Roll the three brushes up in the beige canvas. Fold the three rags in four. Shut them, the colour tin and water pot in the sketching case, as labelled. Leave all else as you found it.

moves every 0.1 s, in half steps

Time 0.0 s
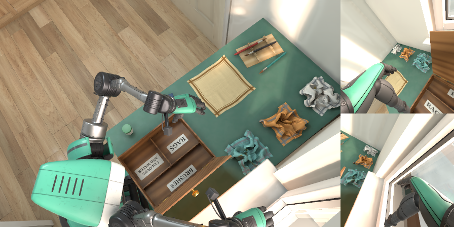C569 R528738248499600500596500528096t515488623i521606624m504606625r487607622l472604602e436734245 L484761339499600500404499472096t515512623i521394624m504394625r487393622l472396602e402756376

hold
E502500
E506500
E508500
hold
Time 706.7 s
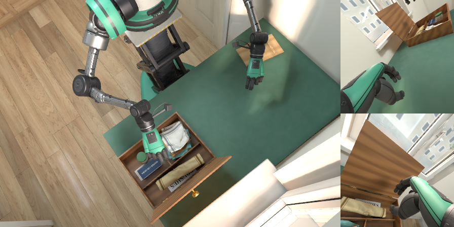C569 R456785309509596474531473409036t515522624i523572626m506572625r490540566l478539560e373771383 L554826400496597475515526596030t515476625i524431625m506431625r490460566l479461560e547778518

R538456502493488495500
R540456501493488495500
R540456498493488498500
R543454495493488498500
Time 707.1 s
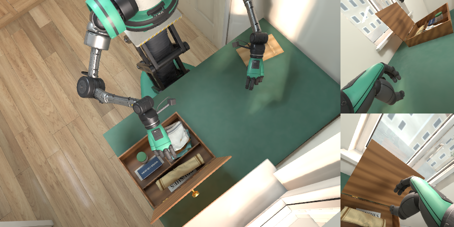C569 R465775308513595471538468413036t515521624i523572626m506572625r490540566l478539560e379770380 L554826401496597475515526596030t515476625i524431625m506431625r490460566l479461560e547778518

R543458495495488497500
R545458494493488495500
R543456489492488496500
R546456490492488496500
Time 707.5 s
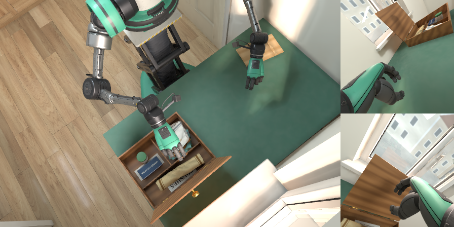C569 R473768307518593468544464418036t515521624i523572626m506572625r490540566l478539560e386768377 L554826400496597475515525596030t515476625i524431625m506431625r490460566l479461560e547778518

R545458488495490497500
R547460487496490498500
R547458484496492498500
R547462481496492495500
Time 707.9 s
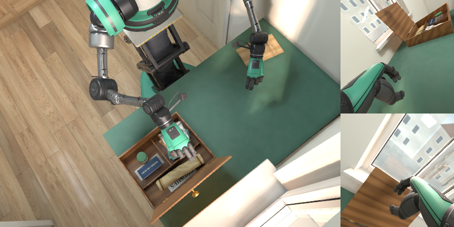C569 R484758304522592466550460423036t515521624i523572626m506572625r490540566l478539560e396764374 L554826401496597475515525596030t515476625i524431625m506431625r490460566l479461560e547778518

R546466477496492495500
R545474473496492498500
R544478468496492498500
R542488462496494498500
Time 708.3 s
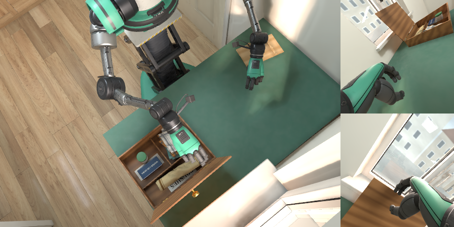C569 R492753299525591466553458427036t515521624i523572626m506572625r490540566l478539560e406759373 L554826401496597475515525596030t515476625i524431625m506431625r490460566l479461560e547778518

R540496458499496498500
R538504455499498498500
R535508455499498498500
R527516461
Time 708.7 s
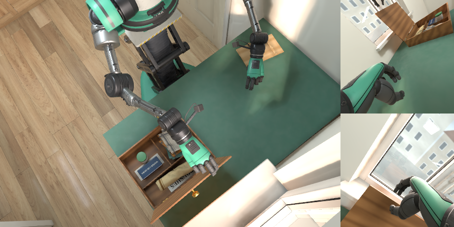C569 R502753289527590466555457429036t515521624i523572626m506572625r490540566l478539560e416752373 L554826400496597475515525596030t515476625i524431625m506431625r490460566l479461560e547778518

R521520472
R511516485
hold
hold
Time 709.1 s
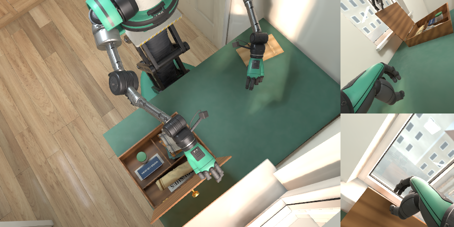C569 R505756285527590466555456429036t515521624i523572626m506572625r490540566l478539560e420750374 L554826400496597475515525596030t515476625i524431625m506431625r490460566l479461560e547778518

hold
hold
R498508501t500501500i500499500
R497516503t500506499i500497499m500498499r500500499l501500499
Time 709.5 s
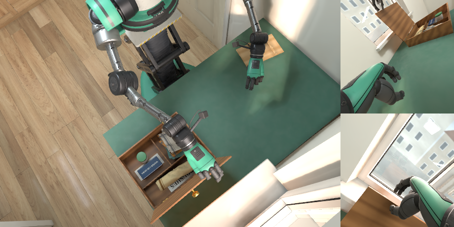C569 R504757285527590465555456429035t515522624i523572625m506572625r490540566l478539560e420751374 L554826401496597475515526596030t515476625i524431625m506431625r490460566l479461560e547778518

R495522504t500503500i500497500m500498500
R495520504t500504500
R497522503t501508498i500496499m500496499r500500498l500500498
R497522503t500502500i500497500m500497500r500500501l500500501e489508499
